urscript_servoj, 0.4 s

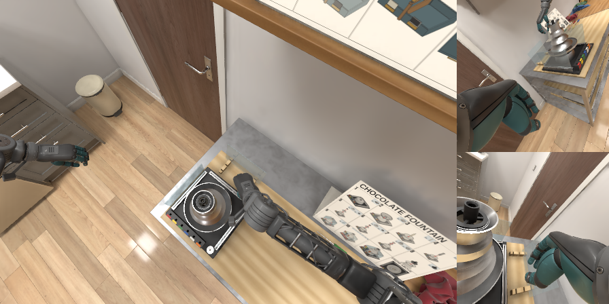R joints 0 28 -52 121 -10 -69 45, 359 -44 248, 4 0 -100, 96 28 3, 17, tips 15 31 124, 21 63 126, 4 62 125, -12 63 121. L joints 28 60 -33 47 108 -78 -104, 457 582 262, -1 0 -100, -35 94 1, 14, tips 15 -32 124, 21 -61 125, 4 -61 125, -13 -61 122. Torso joints 645. Base. Head 0 68. Camera 217 0 984, 37 0 -93, 0 -100 0
servoj([0.0023, 0.4935, -0.9041, 2.1103, -0.1680, -1.2060, 0.7768]) # right
rq_move(211) # right
set_thumb([0.015, 0.031, 0.124]) # right
set_index([0.021, 0.063, 0.126]) # right
set_middle([0.004, 0.062, 0.125]) # right
set_ring([-0.012, 0.063, 0.121]) # right
servoj([0.4970, 1.0483, -0.5762, 0.8223, 1.8900, -1.3651, -1.8138]) # left
rq_move(218) # left
set_thumb([0.015, -0.032, 0.124]) # left
set_index([0.021, -0.061, 0.125]) # left
set_middle([0.004, -0.061, 0.125]) # left
set_ring([-0.013, -0.061, 0.122]) # left
set_torso([0.645])
set_base([0.000, 0.000, 0.0000])
set_head([-0.0019, 1.1901])

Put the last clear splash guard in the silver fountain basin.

servoj([0.0489, 0.3429, -0.8281, 1.9707, -0.2723, -1.3292, 0.9348]) # right
servoj([0.4990, 1.0459, -0.5768, 0.8184, 1.8891, -1.3658, -1.8156]) # left
rq_move(217) # left
set_head([-0.0047, 1.1903])
